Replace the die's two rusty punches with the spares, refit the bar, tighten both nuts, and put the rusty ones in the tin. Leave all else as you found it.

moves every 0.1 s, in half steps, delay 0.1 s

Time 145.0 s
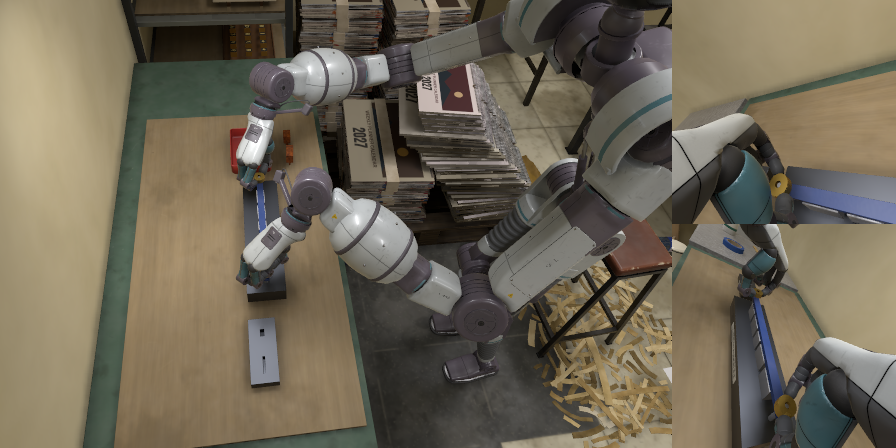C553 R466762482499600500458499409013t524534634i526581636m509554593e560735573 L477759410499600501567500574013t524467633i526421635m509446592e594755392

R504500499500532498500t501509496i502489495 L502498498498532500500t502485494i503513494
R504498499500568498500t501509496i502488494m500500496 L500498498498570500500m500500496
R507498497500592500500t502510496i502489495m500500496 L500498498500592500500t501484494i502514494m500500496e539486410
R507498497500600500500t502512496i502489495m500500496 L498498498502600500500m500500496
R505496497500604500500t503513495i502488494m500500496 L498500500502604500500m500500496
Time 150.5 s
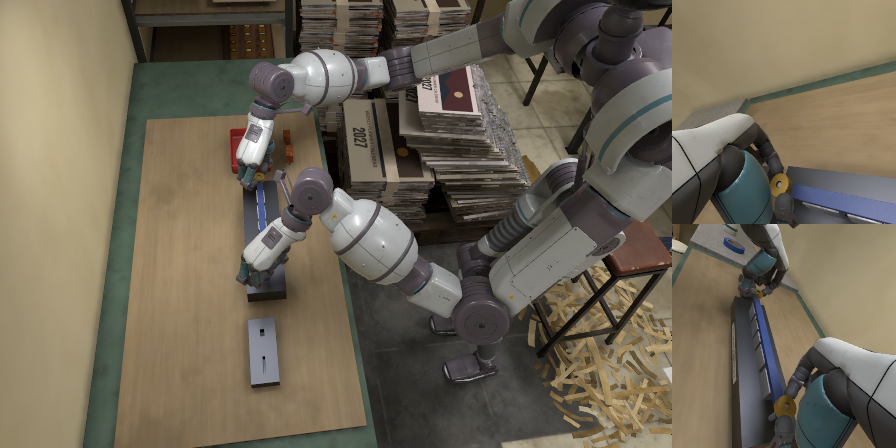C553 R466762482499600500457499410012t524535633i526580635m509554593e561737572 L477759410498600501568501573014t524467634i526420635m509446592e594754389

R502500500500538498500t502514494i503486493m500499496 L500500498498538500500t501487496i502510495m500500496e518494457
R502500502500574498500t502514494m500500496 L500502500498574500500t502483494i503515494
R502498500500596500500t502515494i502486494m500500496 L500500498500596500500m500500496
R502498500500604500500t502515495m500500496e533550464 L500500498502602498500t501485494i502515494m500500496
R502498500500606500500m500500496 L498502500502604498500m500500496
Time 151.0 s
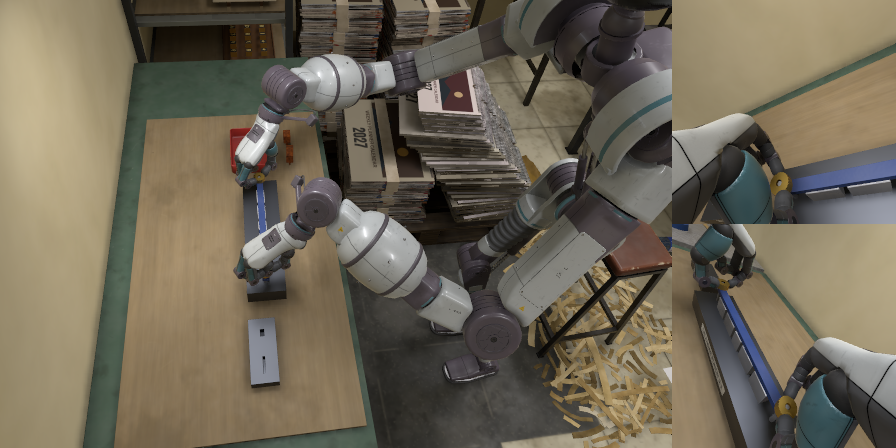C553 R466762482500600499418500442009t524536632i527578634m509554587e567744569 L477759410499600499595502531009t525463633i527421635m509446587e600750372

R502500500500606500500m500500496 L498502500502604500500m500500496
R500500500502604500500t502515494m500500496 L500502500504604501500m500500496
R500500498502602500500 L500502498504602499500
R500500498502598498500t502513495i502489495m500500498 L500502498502596498500t501489495i502513494m500500498
R500500500502572498500t501505498i501496498m500500501 L500502500502570498500t500496498i501505498m500500501
